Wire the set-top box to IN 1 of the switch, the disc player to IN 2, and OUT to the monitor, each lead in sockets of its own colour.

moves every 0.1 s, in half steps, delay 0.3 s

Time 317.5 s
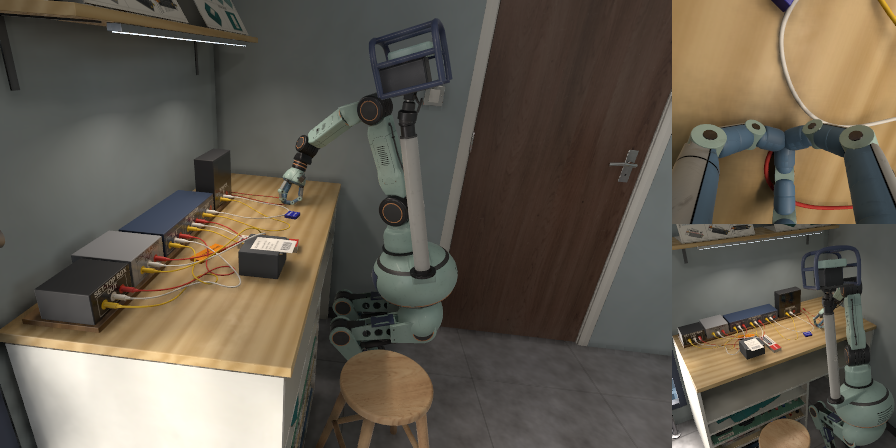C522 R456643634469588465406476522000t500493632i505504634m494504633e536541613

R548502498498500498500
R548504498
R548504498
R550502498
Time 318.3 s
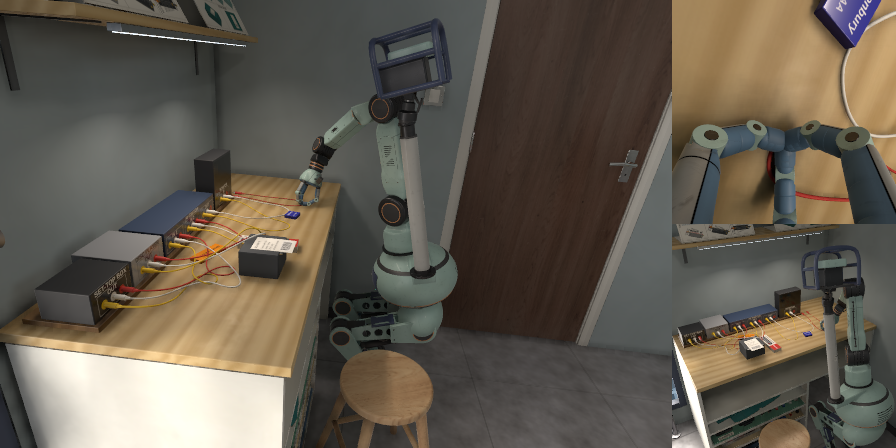C522 R475643633469588464405476522000t500494632i504503633m494505633e547538605

R524500500
R512492499
R500478500
R490462501t500518483i476486472m525485473
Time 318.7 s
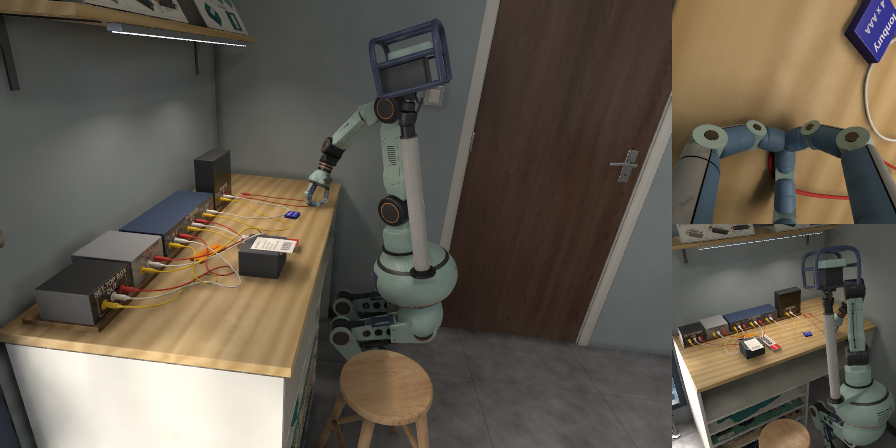C522 R484643633470588464405476522000t500494632i504503633m494505633e550537602

R486456501t500515487i480488478m521487479
R490472501t500512491i484490485m517489485
R496490502t500511492i485491486m515490487
hold
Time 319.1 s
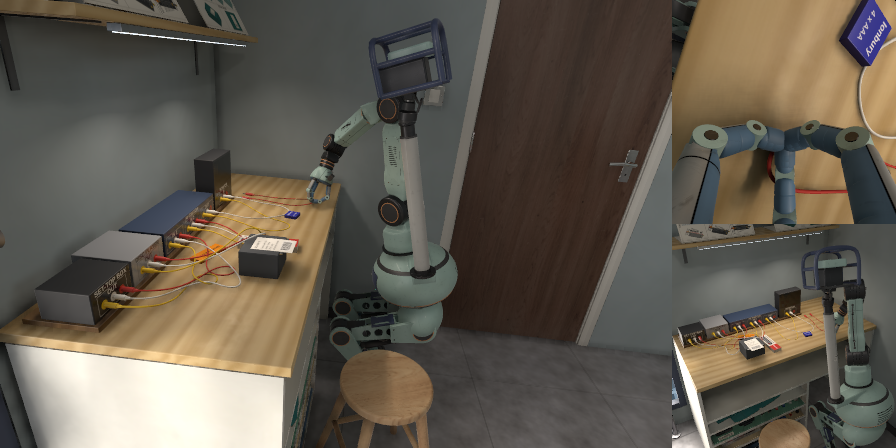C522 R482636633470588464405477523000t500494633i504503633m494504633e552537600

hold
R488488501500508502500t500511492i485491486
R472474503498518502500t500504495i492495491m508494491
R455468506498524502500t500492499i506503497m496502497
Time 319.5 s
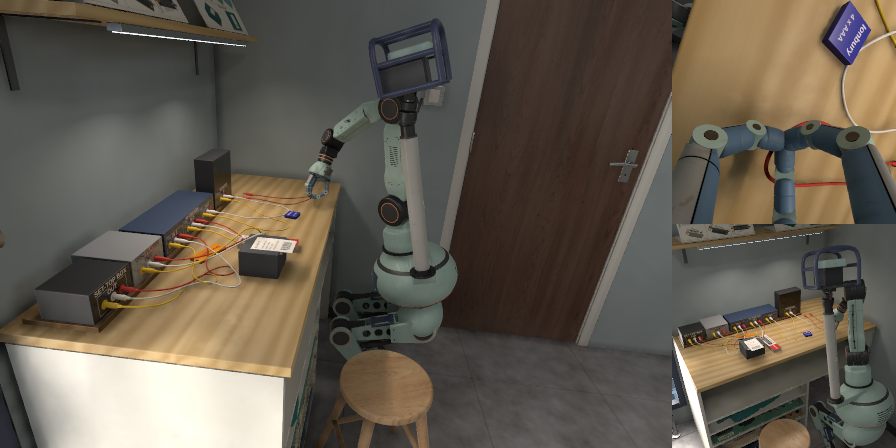C522 R482635633470588464405477522000t500494633i504503634m494504633e552537600

R441472507498530502500t500484500i515508499m486507499
R431482508498534504500t500483501i515509500m485509500
R427492510498534504500t500490501m489507502
R425498509500534504500m495503501
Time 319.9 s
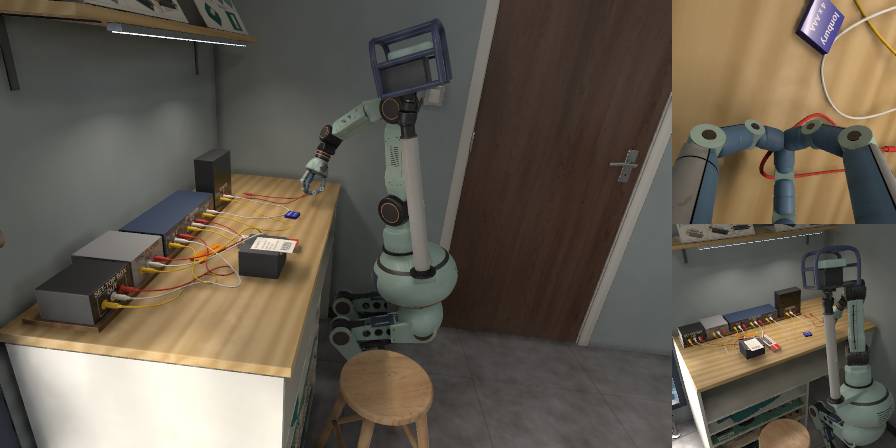C522 R474630634464588468410476536002t500490631i507504631m492504631e553537600

R423500509500534504500
R423498509499534506500
R423500509499534506500
R423500507499534506500
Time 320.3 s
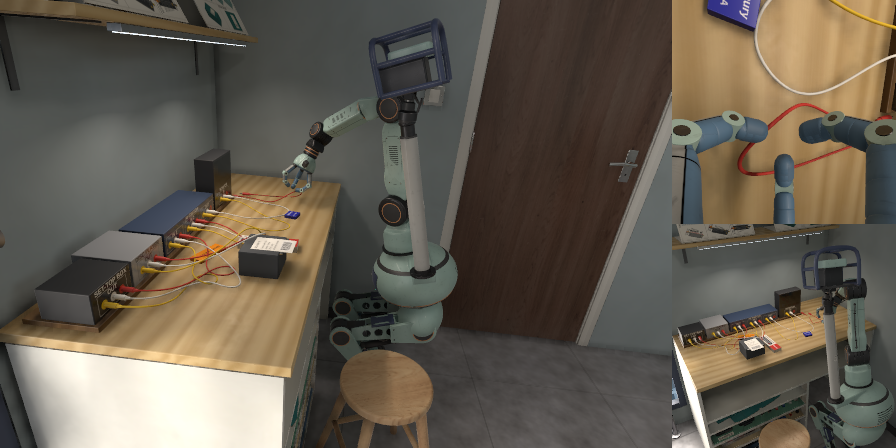C522 R458628636456587477422476558031t500476633i520512632m480512632e549538605

R421500509499534506500
R423504509499534506500
R427508508500534504500
R435518506502532504500
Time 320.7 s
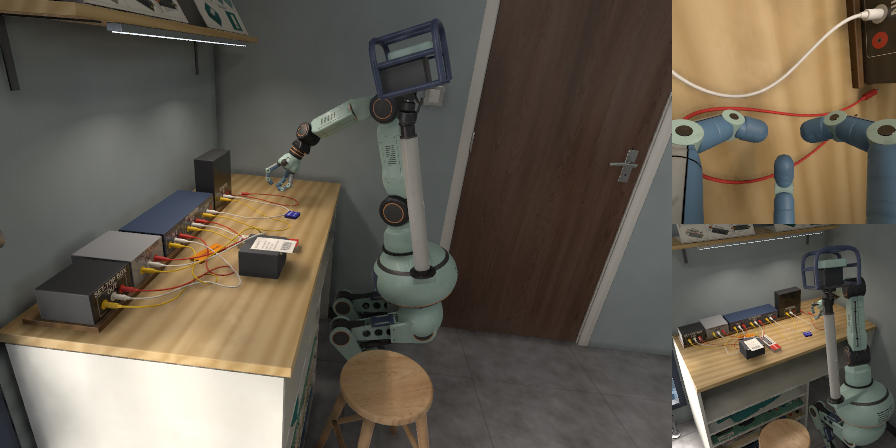C522 R440628638449585489441474576031t500476633i521512632m480512633e542539609

R441528507501530506500
R455528504500524504500
R472524501500516502500
R488514501502508502500
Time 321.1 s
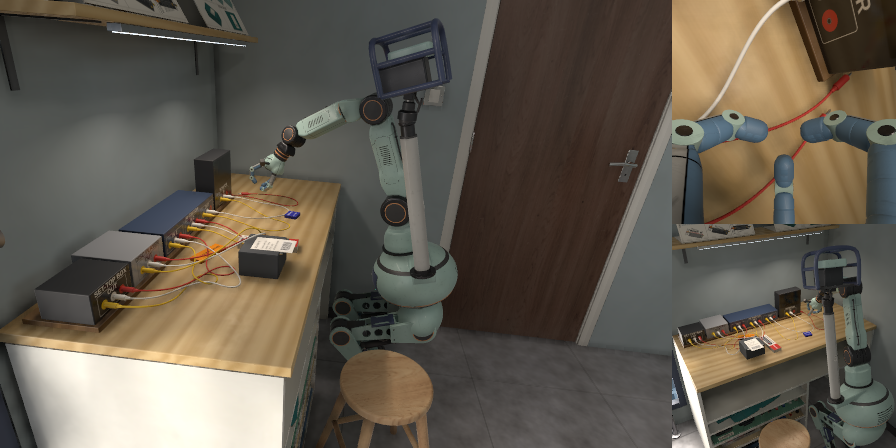C522 R423632640445583504464473589031t500476633i521512632m480512633e532543612

hold
R500502500
hold
hold
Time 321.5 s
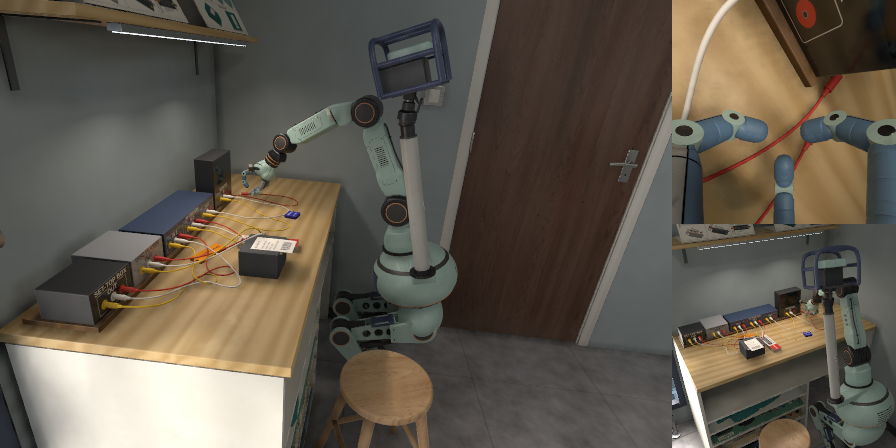C522 R420635641445583508472472592031t500476633i521512632m480512633e529544612

hold
R491514509500510500500t500506500i496498500m504498500
R482528518500520500500
R483534515500522500500i496498500m504497500
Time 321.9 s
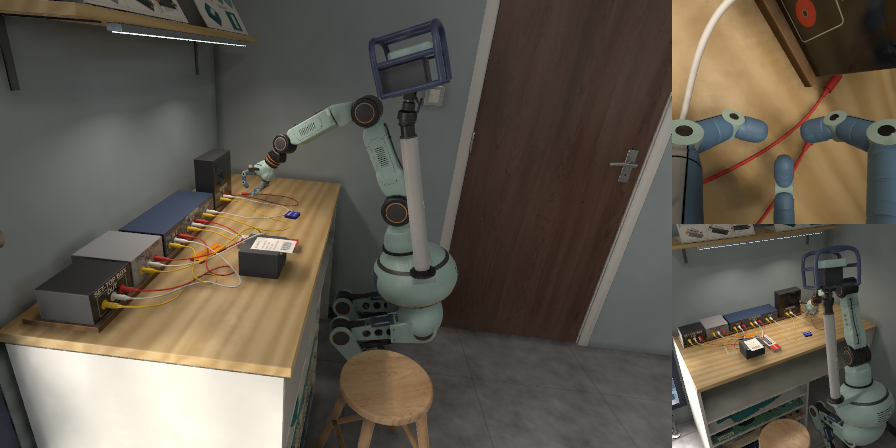C522 R419635641445583508472472592031t500476633i521512632m480512633e529544612

R489528507500520500500t500504500i496497500m504497500
R496518504500512500500i496497500m504497500
R500510502t500504500i496497500m504498500
R500504500t500504500i496498500m504498500
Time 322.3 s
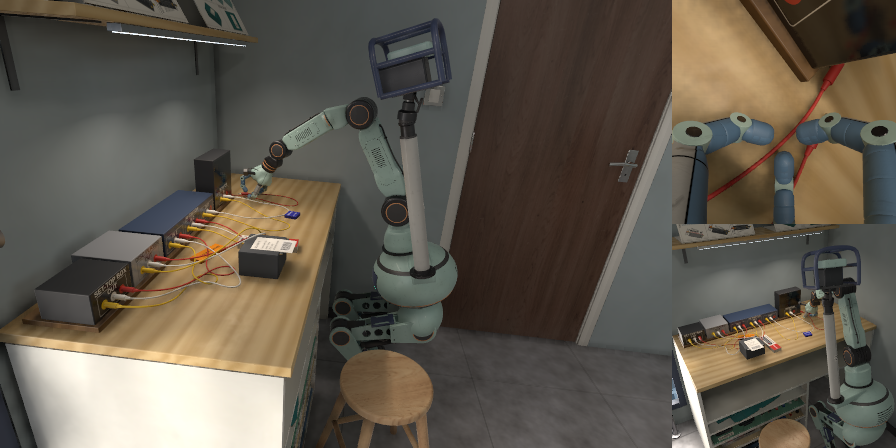C522 R416641644447583516486472595021t500482633i516510633m484509633e523547613

Rt500504500i496498500m504498501
R500502500t500505500i496498500m504497501
Rt500505500i496498500m504497501
Rt500505500i496498500m504497500
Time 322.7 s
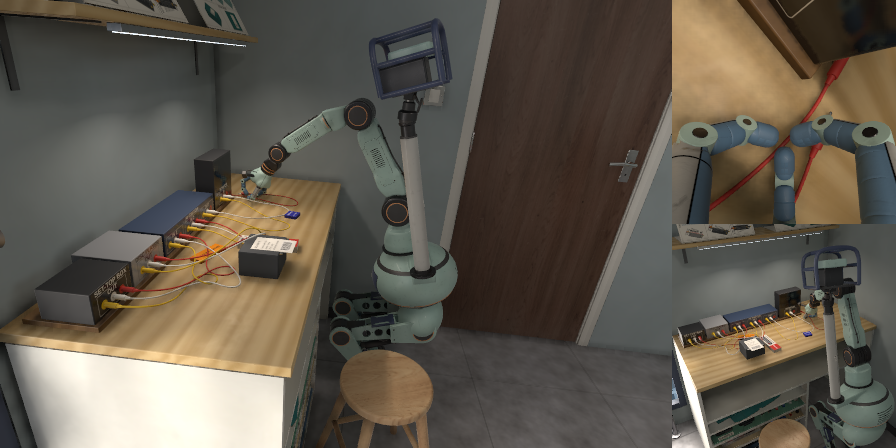C522 R416643644447583517487472595010t500487633i512507633m489507632e522547614

Rt500505500i496498500m504497500
R500490500t500505500i495497500m505497500
R500478500t500506499m505497499
R498470500t500507498i494497498m506496498
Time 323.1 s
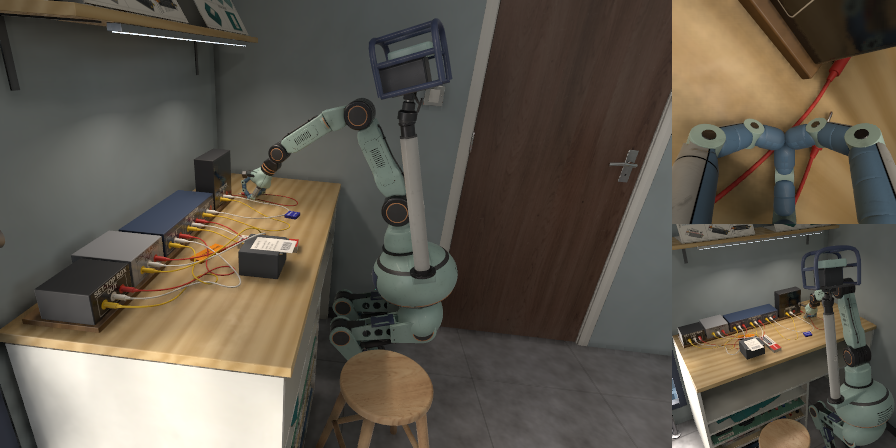C522 R416643644447583517487472595000t500493634i508505633m494504634e522547614

R500468500i493496498
R500470500t500504497i496497497m504496497
R500472500t500502497m502497497
R500484500
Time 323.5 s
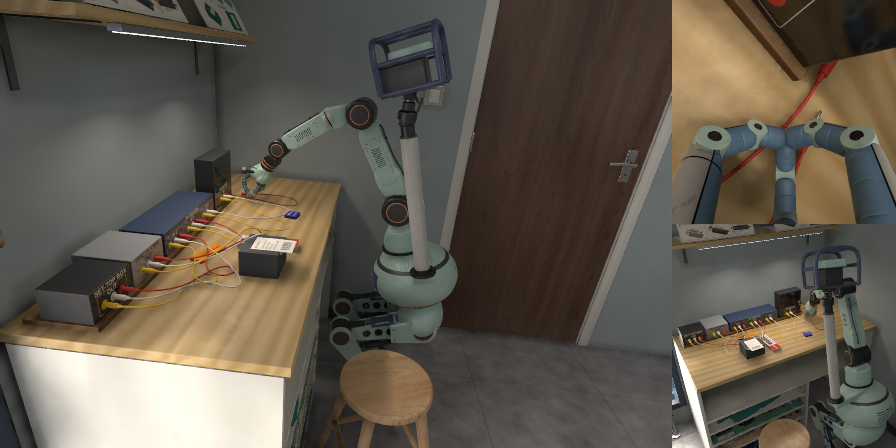C522 R416636644447583517487472595000t500494636i507505636m494505636e525546613

Rm503497497
Rt500504497i495497497m504497497
Rm505497496
hold
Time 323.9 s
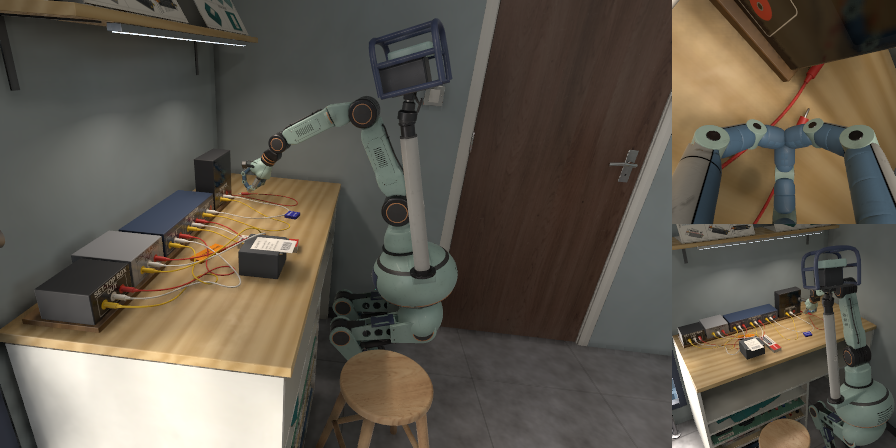C522 R416633644447583517487472595000t500493634i507504634m494505634e526545613

Rt500504497
Rm504497497
hold
hold
Rt500503497
hold
Ri495498496
Rt500504497m505497496
hold
Rt500504497
Ri494497496
hold
hold
hold
hold
hold
hold
hold
hold
hold
hold
hold
hold
hold
Ri494498496
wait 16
Rm505498496
hold
hold
Rm505497496
R506508499
R524530496497502494500
R537546493495502490500
R529542495495500488500
R516530495497500488500
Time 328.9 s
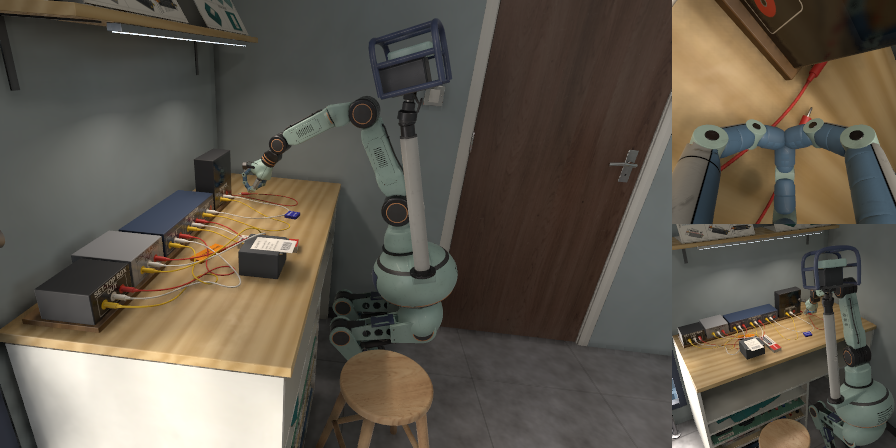C522 R420638644450585516487474596000t500493634i507504634m494505634e526545613

R508520499t500503497
R504510500
R512506499t500509495i490495493m510494493
R522506498t500514491i484491487m516490487
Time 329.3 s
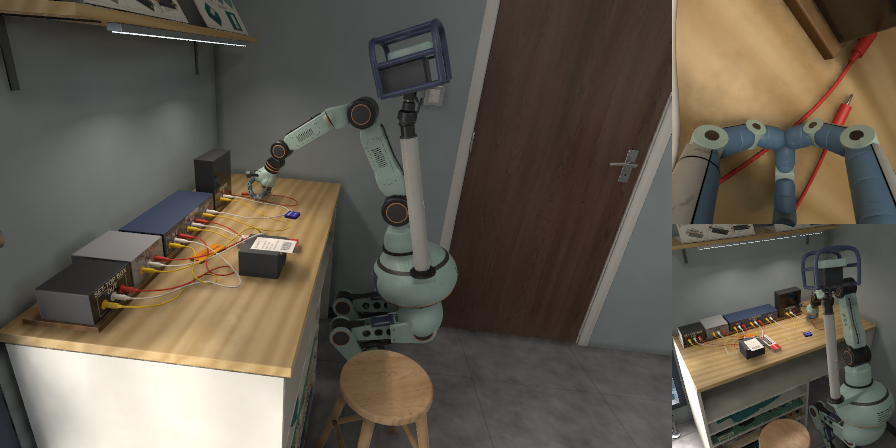C522 R423643643455588515486476596000t500493634i507504634m494505634e525546613

R532506499t500517488i480488482m520487482
R540506498i481488481
R549506496t500516487i481488481
R551506497t500517487m521486481
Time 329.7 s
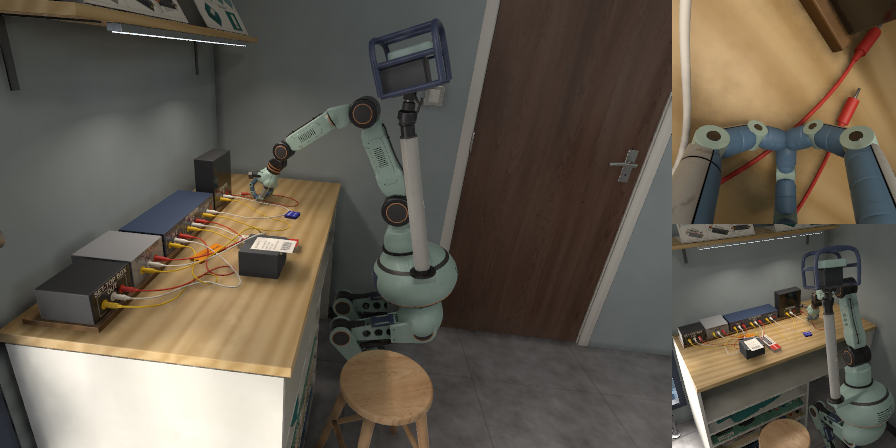C522 R427643643455588515486476596000t500495634i505505634m494506634e528544612

R551506497
R551506497i481487481
R549506496
R542506498
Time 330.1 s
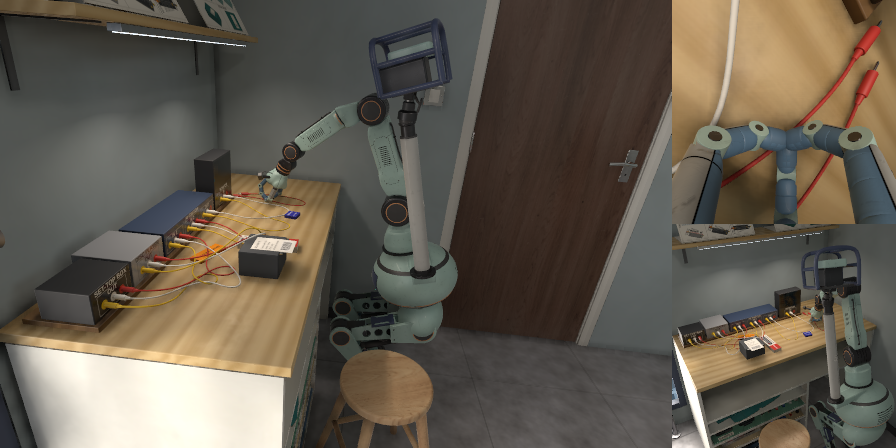C522 R439643642455588515486476596000t500496634i505505634m494506634e535541610

R534506499
R524504498
R512500499
R506496499m521485481
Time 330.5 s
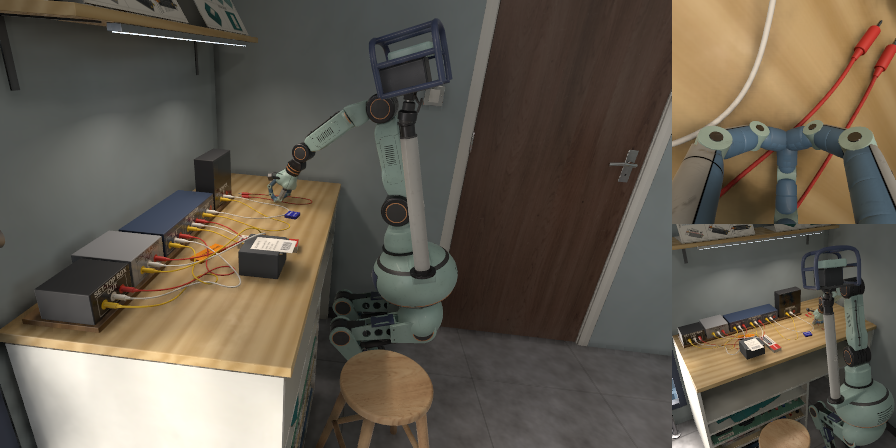C522 R446643641455588515486476596000t500496634i505505635m494506634e542539608

hold
R500498500t500514489i484489484m518487484
Rt500510492i488491489m513490489
Rt500509493i490492490m512490490
